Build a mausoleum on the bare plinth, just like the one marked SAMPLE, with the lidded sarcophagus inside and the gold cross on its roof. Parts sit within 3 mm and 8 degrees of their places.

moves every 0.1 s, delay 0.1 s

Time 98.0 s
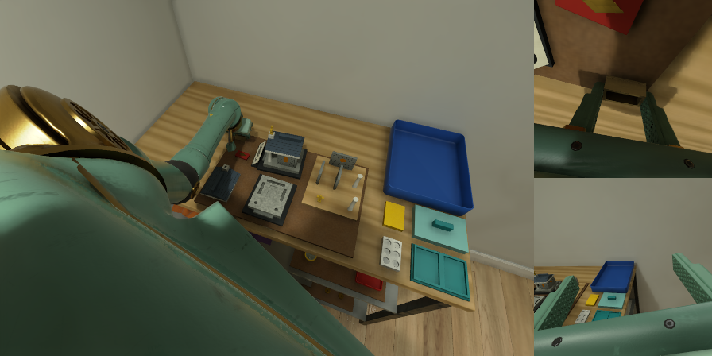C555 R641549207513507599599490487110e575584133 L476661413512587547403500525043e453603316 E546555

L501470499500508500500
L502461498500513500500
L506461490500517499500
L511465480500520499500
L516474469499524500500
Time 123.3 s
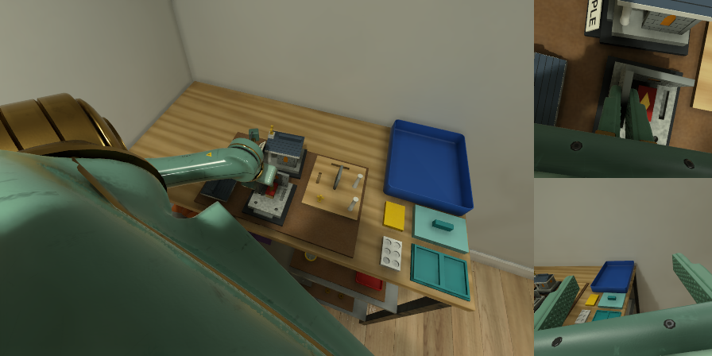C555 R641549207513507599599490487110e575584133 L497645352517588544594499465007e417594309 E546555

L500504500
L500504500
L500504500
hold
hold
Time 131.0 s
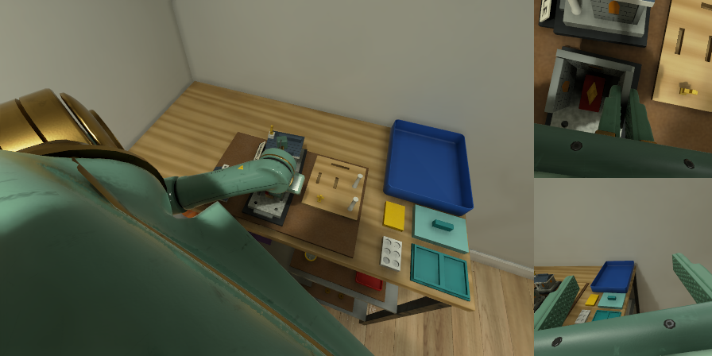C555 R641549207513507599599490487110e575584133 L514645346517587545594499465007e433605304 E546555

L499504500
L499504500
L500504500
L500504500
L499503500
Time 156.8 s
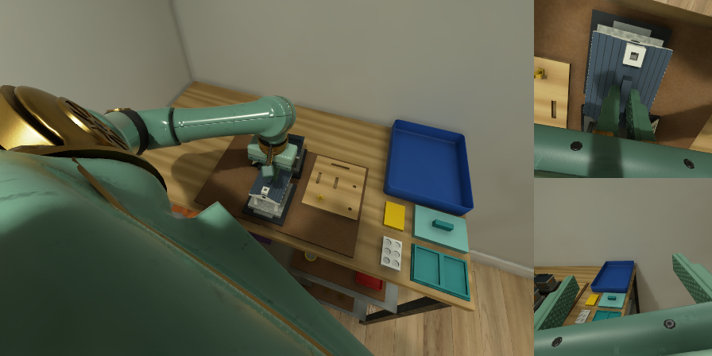C555 R641549207513507599599490487110e575584133 L503636345500600502406499534009e432583331 E546555

hold
hold
L500498500
L501492500
L502485500
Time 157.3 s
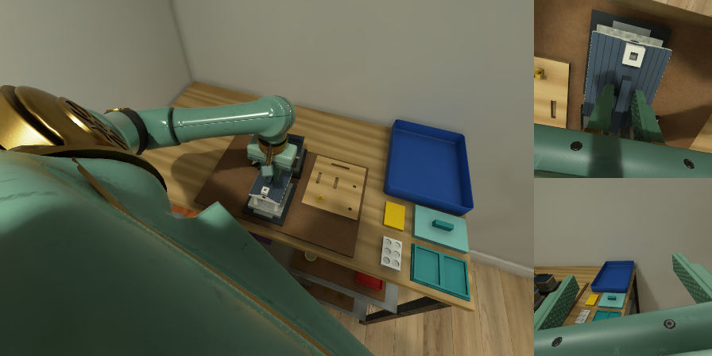C555 R641549207513507599599490487110e575584133 L503636345500600502406499534021e432583331 E546555

L507483499502500499500
L515487499505500498505
L526497498507500497500
L536506497510500496509e530523492
L542513497513500496500
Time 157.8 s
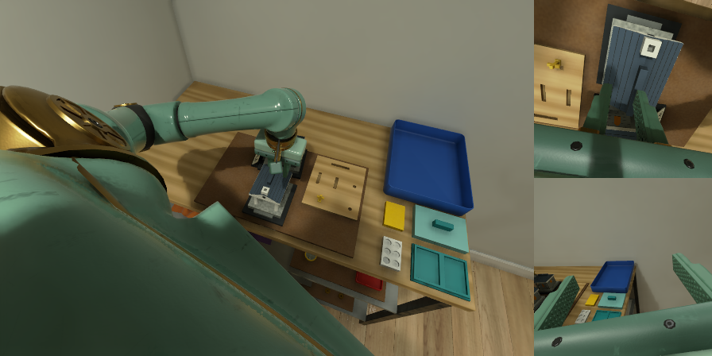C555 R641549207514507599599490487110e575584133 L510630345503600508406500534026e437583333 E546555

L545516497515501495500
L544518497515501494500
L542521497515500493500
L534526498514500494500
L525528498511501496505
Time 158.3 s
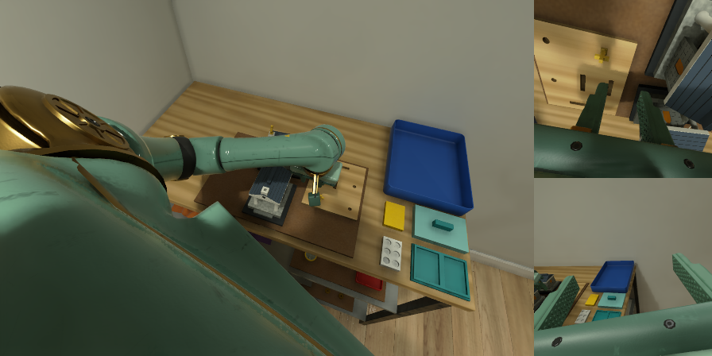C555 R641549207514507599599490487110e575584133 L534639343512593534406499534035e455596325 E546555

L514524499507501497500
L506518500504501497500
L501510500502500498497
hold
hold
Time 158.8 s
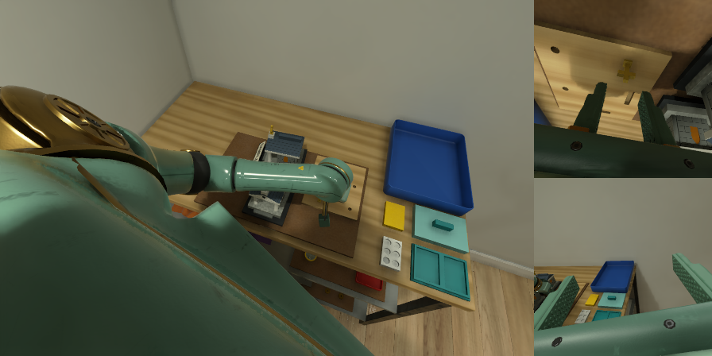C555 R641549207513507599599490487110e575584133 L542650343516588545406500535037e460600321 E546555

hold
hold
hold
L499505500
L499511499
L500514499
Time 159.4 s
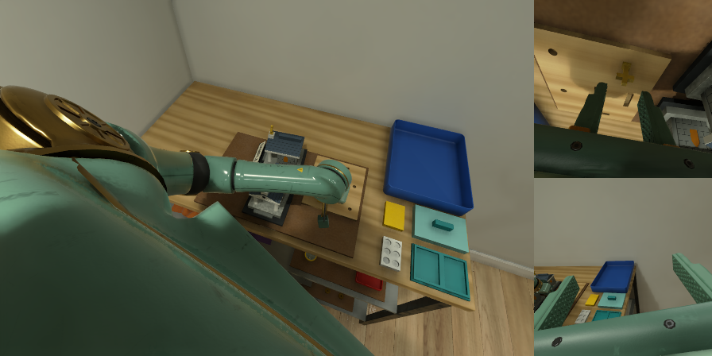C555 R641549207513507599599490487110e575584133 L541652343516588545406500535037e460600320 E546555

L500515499499500499500
L500512499
L499508500500500500500
hold
hold
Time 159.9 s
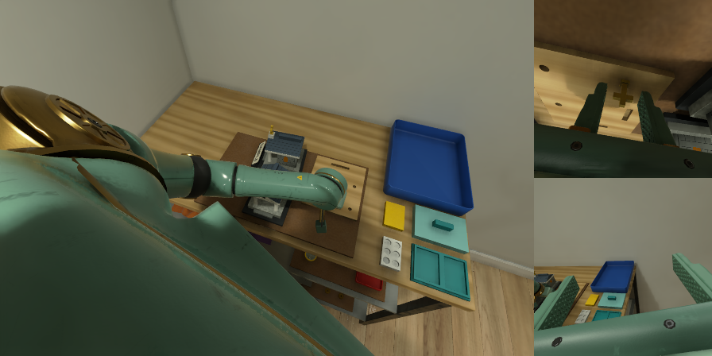C555 R641549207513507599599490487110e575584133 L541658343517588544406500535037e460601319 E546555

L500500500500500500475
hold
hold
L500499500
L500498500
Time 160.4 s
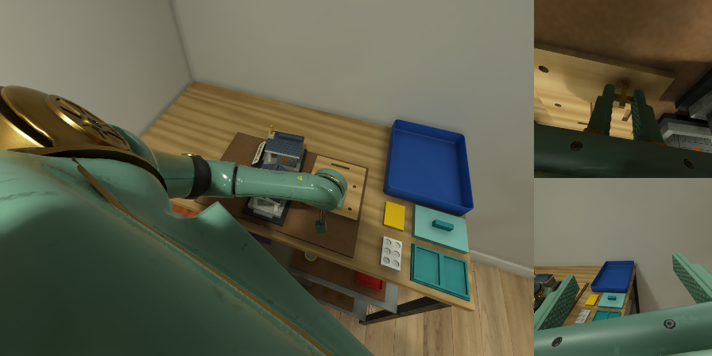C555 R641549207513507599599490487110e575584133 L541658343517588544406500535021e460601319 E546555

L500490500
L497481500e496496506
L488475498e487494507
L477471496e478494506
L466469495
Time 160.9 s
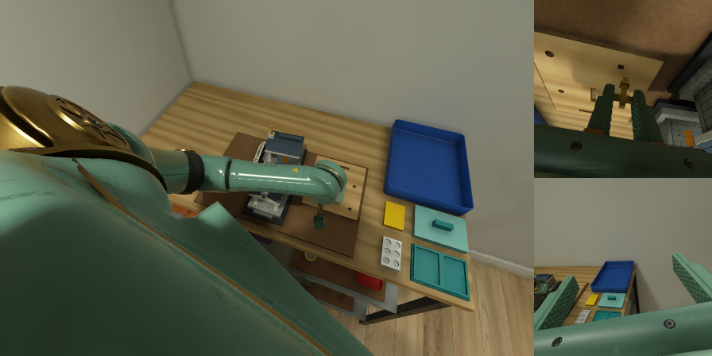C555 R641549207513507599599490487110e575584133 L538649342517588544406501535021e457600321 E546555

L459470493
L457471493
L456471493
L456471492
L458472493e464473508
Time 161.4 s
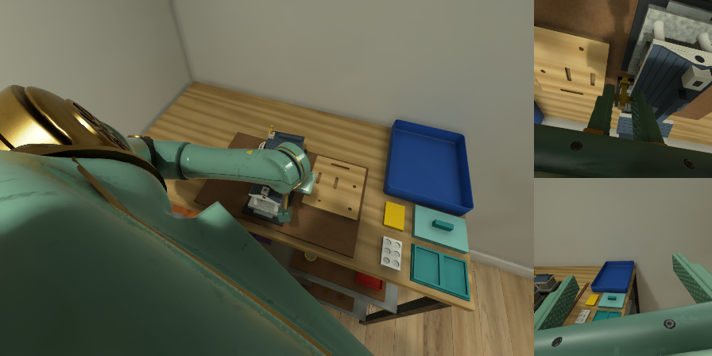C555 R641549207513507599599490487110e575584133 L515632338518588544406501535021e437593324 E546555

L464477494e470472509
L472486495500499501500e477476506
L482498497
L491507499
L496507500
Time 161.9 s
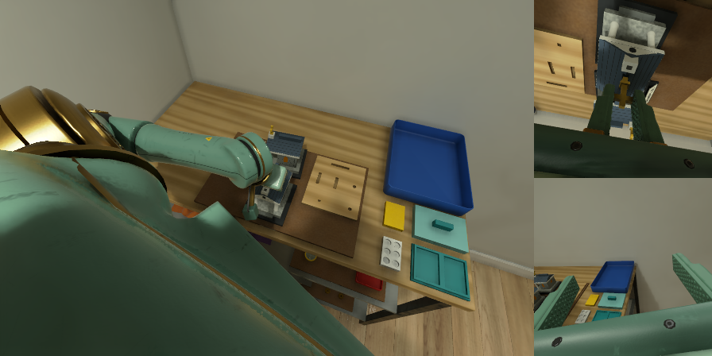C555 R641549207513507599599490487110e575584133 L500625335517588545406500534021e421580327 E546555

hold
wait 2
L500501499
L500503499
L500504499
L500505499
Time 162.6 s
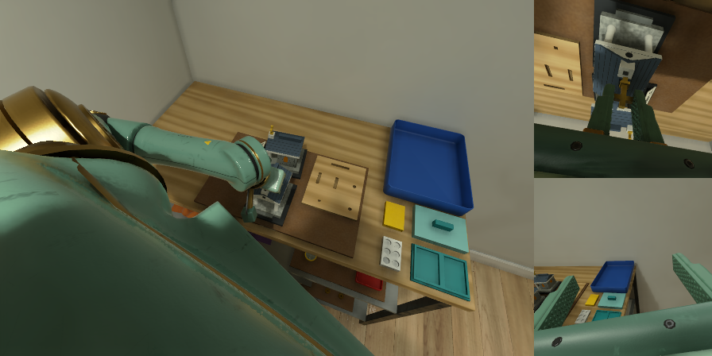C555 R641549207513507599599490487110e575584133 L500627335516588545406500534021e420580326 E546555

L500505499
L499504499
L499504500
L500504500
L500504500
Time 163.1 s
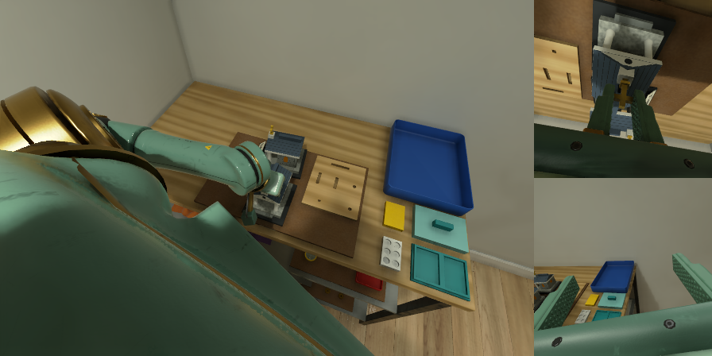C555 R641549207513507599599490487110e575584133 L500630335516588545406500534021e420581326 E546555

hold
hold
L500500500
L500500500500500500515
L500500500500500500513
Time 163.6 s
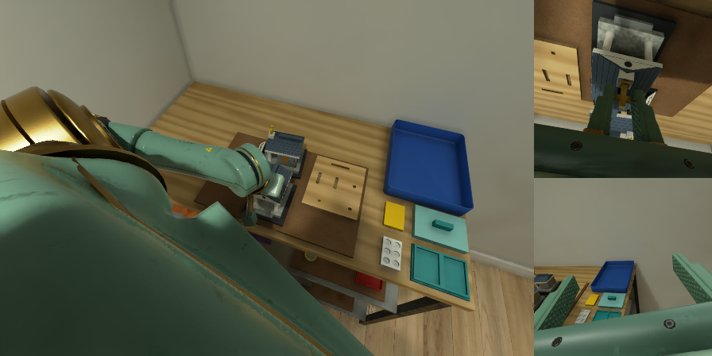C555 R641549207513507599599490487110e575584133 L500631335517588544406500534021e420581325 E546555

hold
hold
L500497500
L500489500
L499481501
L497478505
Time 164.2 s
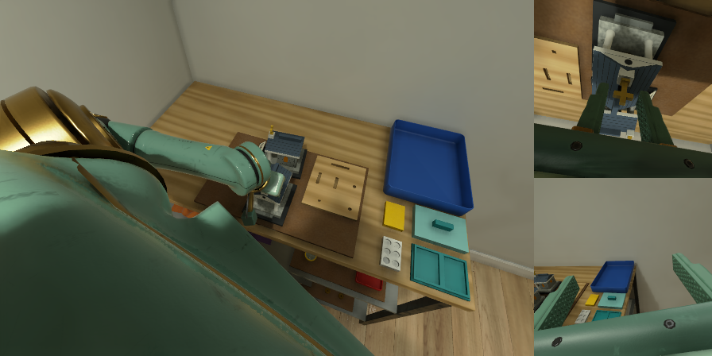C555 R641549207513507599599490487110e575584133 L500629335517588544406500535034e420581326 E546555

L492480512500500501512
L481486521
L471491531500500500519
L466494537
L467494538
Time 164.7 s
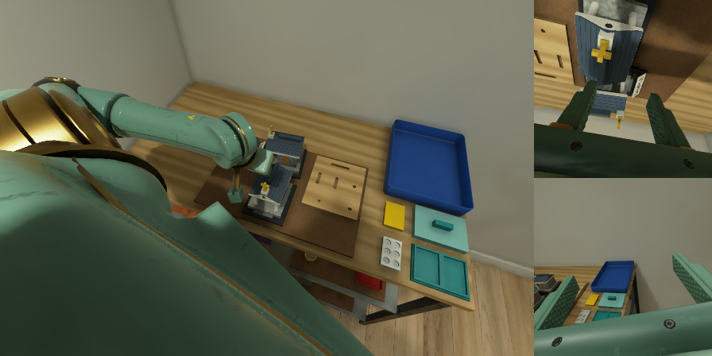C555 R641549207513507599599490487110e575584133 L492620343516588545406499535060e412563331 E546555

L470494536
L474495531
L481496521
L488497512
L495499505
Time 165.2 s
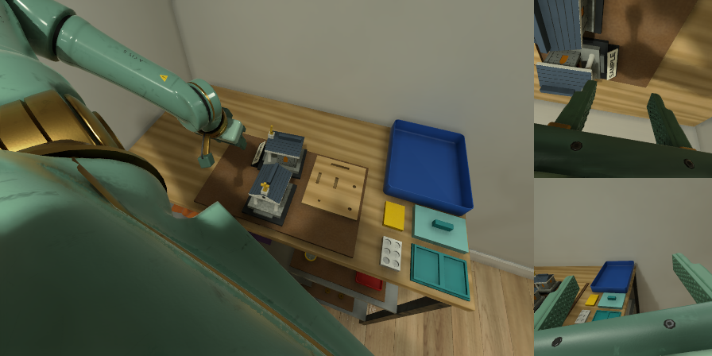C555 R641549207513507599599490487110e575584133 L476617361516588544406500535060e410526333 E546555

hold
L500500500
hold
hold
hold
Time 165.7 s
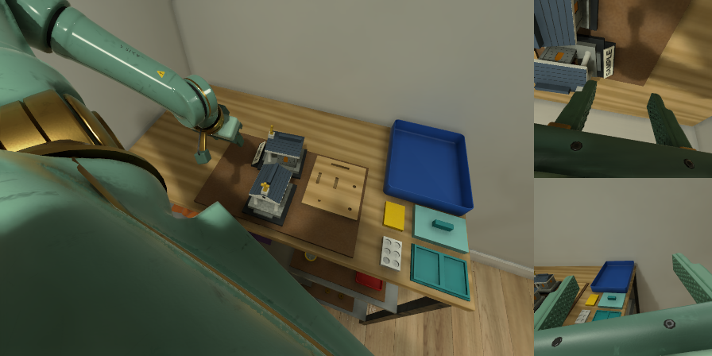C555 R641549207513507599599490487110e575584133 L475617362516588544406500535060e410524333 E546555

hold
hold
hold
hold
hold
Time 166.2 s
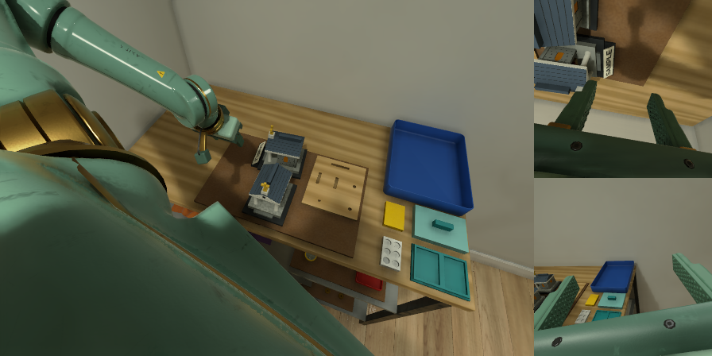C555 R641549207513507599599490487110e575584133 L475617362516588544406500535060e410524333 E546555

done
